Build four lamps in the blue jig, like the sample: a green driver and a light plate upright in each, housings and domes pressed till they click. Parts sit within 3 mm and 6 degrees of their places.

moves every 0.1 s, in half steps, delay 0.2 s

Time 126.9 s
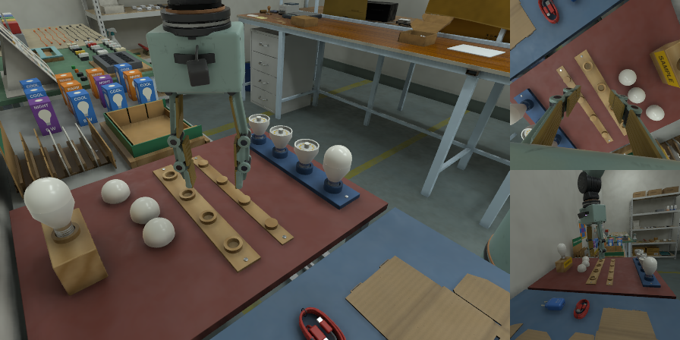C534 R477581361502600501400502503075e561415358

R411538464
R430534471
R456530481
R478524492
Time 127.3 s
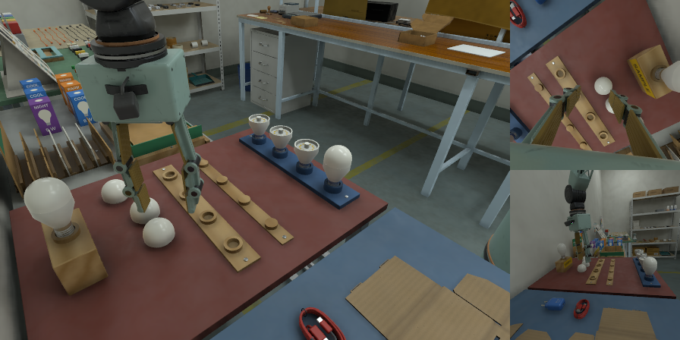C534 R459588354502600501400502503075e548428354

R492512499
hold
R500500500
hold
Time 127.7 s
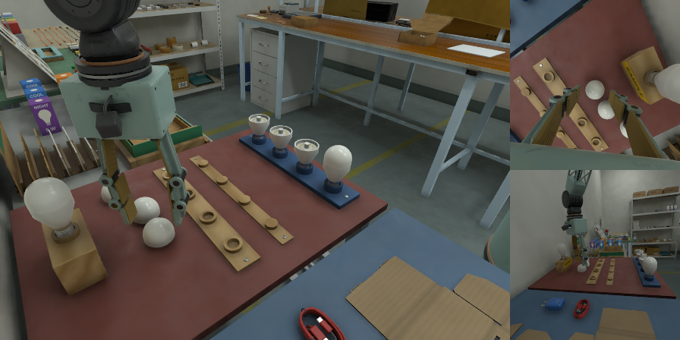C534 R456591352500600500400500503075e545430354

hold
hold
R500520500
R500540500
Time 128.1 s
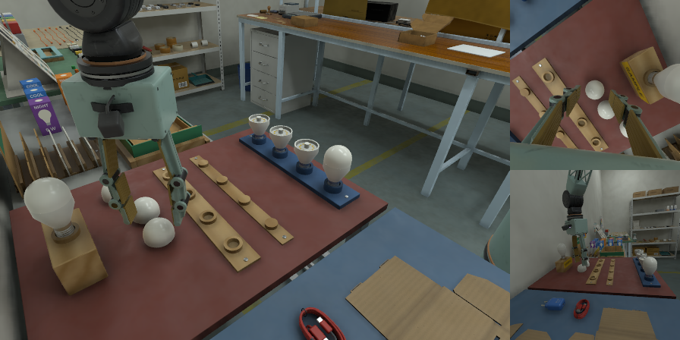C534 R456591352500600500400500503075e546430354

R500550500
R500540500500500500478
R500524500
R500512500
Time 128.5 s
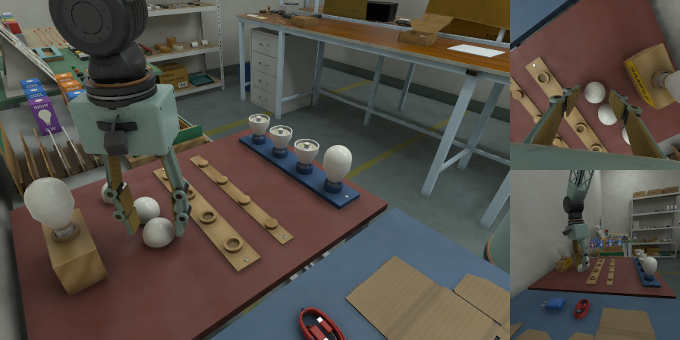C534 R456599352500600500400500503075e543433354

R500504500
hold
hold
R507484505
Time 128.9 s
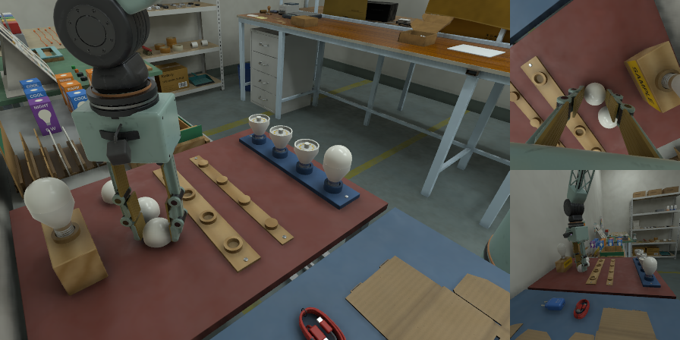C534 R456601352500600500400500503055e541435354

R517468513
R539454527
R560454544
R579458557
R588462563
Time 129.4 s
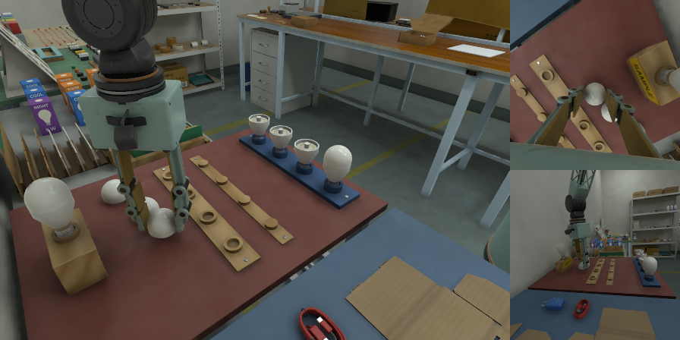C534 R461595356499600500400499503055e549427357

R591470566
R594470567
R594472567
R592472567
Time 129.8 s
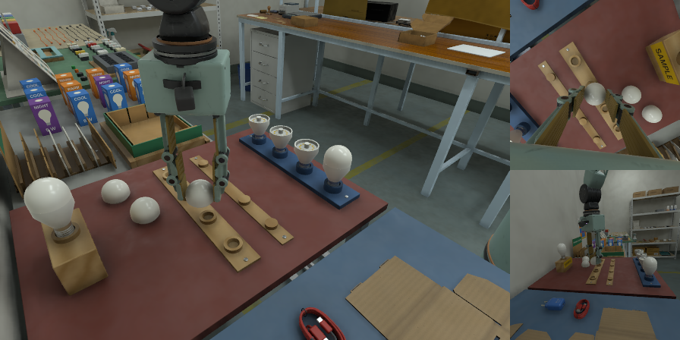C534 R477588368498600500400498503055e559417363

R592472567
R592472569
R594472569
R592474567
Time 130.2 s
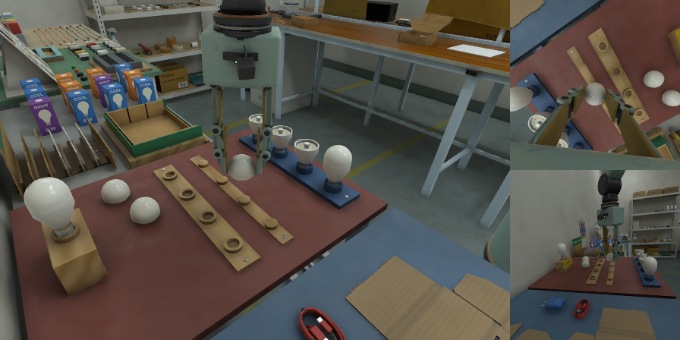C534 R499581383498600499400498503055e576404372

R594476567
R592482567
R581496558
R563508547
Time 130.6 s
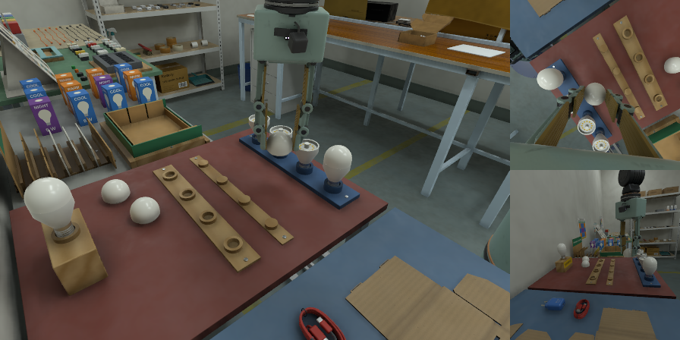C534 R519576397498600499400498503055e590396379

R538518529
R518520513
R504516501
hold
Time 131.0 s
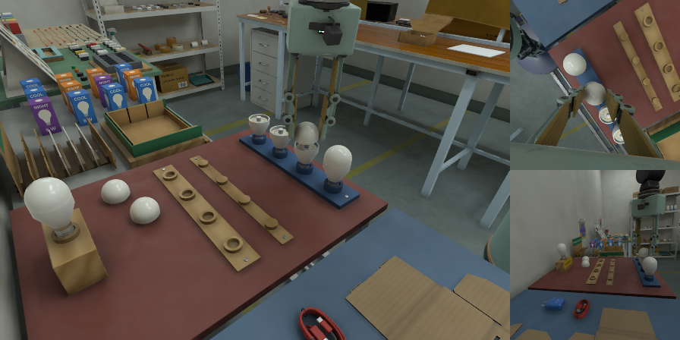C534 R530578405498600499400498503055e593395383

hold
R500500500
hold
R500504500
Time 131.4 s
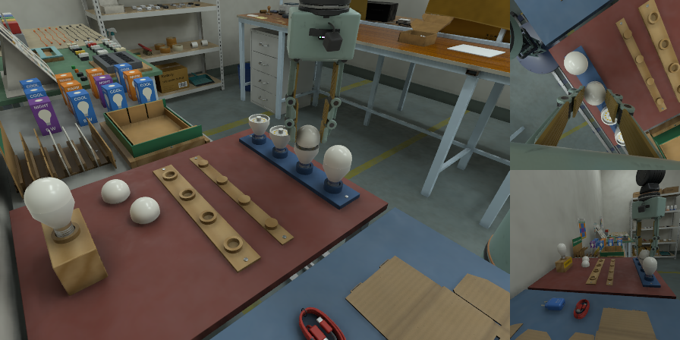C534 R530579405500600500400500503055e592396383

R500510500
R499512502
R500510500500500500509
R500506500
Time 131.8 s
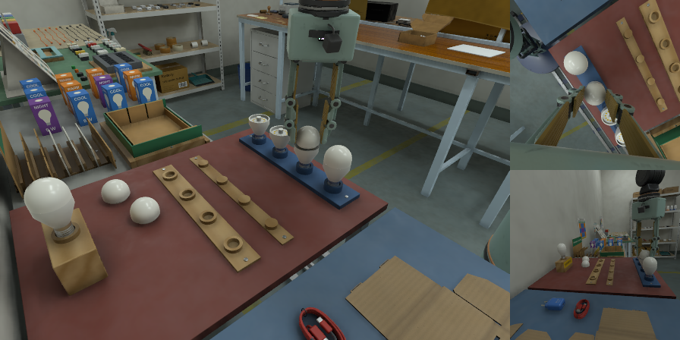C534 R530581405500600500400500503055e590397384

hold
hold
hold
hold
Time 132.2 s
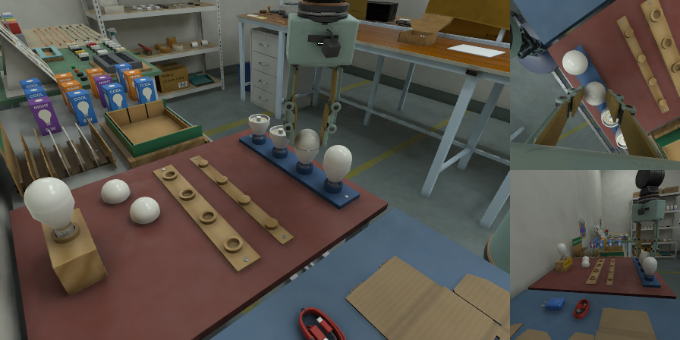C534 R530582406500600500400500503064e590397384

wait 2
R500468500
R500442500500500500460
R503450499500500500460
R498484499500500500460
